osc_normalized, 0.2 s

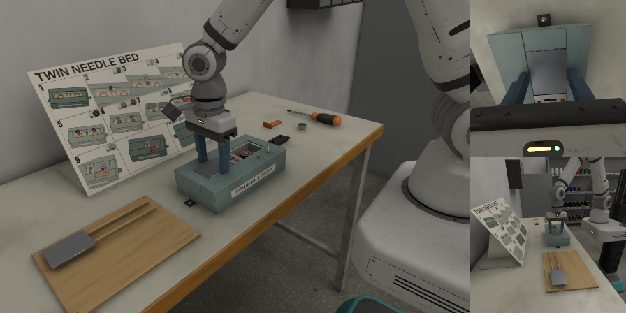R 482 215 872, 1 0 -100, 100 -6 1, 60. Base. Camera 38 640 1229, 58 -65 -49, -76 -65 -4

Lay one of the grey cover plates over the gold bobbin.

[0.000, 0.000, 0.000, 0.000, 0.005, 0.000, -0.28, 0.000, 0.000, 0.000]
